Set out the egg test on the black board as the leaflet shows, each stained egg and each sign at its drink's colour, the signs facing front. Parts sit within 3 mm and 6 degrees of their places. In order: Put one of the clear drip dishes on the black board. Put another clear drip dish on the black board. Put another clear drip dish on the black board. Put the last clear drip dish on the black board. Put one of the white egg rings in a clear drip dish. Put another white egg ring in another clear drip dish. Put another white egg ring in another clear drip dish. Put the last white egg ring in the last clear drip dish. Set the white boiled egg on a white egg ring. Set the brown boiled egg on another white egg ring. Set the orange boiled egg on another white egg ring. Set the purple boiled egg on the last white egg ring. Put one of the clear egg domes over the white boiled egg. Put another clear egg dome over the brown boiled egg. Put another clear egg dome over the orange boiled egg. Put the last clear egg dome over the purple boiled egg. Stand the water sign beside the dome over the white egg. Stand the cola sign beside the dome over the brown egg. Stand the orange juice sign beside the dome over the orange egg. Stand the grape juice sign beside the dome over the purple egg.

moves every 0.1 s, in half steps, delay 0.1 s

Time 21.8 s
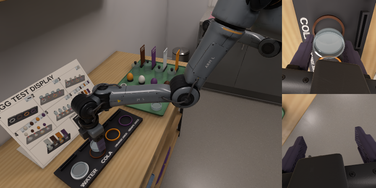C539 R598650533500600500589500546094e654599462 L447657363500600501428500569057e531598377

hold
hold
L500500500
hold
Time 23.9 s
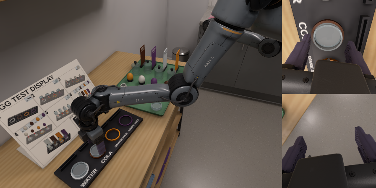C539 R598650533500600500589500546094e654599462 L446658363500600500428500569067e531598378

L508476589500506500500
L510484605500510500500
L509488609501512498500
L508492611501514498500
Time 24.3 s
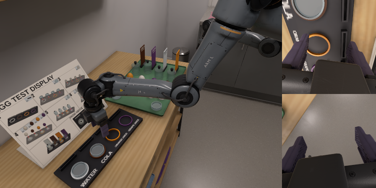C539 R598650533500600500589500546094e654599462 L448652383500600499432500573073e533599378

L505494611500516500500
L508494611500518500500
L508496611503518499500
L508498611503516499500
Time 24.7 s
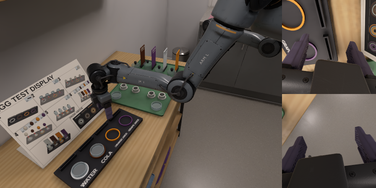C539 R598650533500600500589500546094e654599462 L450651408500600499441501581073e532599384

L508498611500516500500
L508498611500514500500
L509502609502514501500
L509506609502512501500
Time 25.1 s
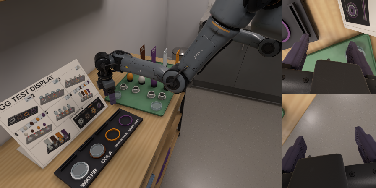C539 R598650533500600500589500546094e654599462 L452650429500600499450501587073e530596395

L508510604500508500500
L505514587
L506520567
L505522539
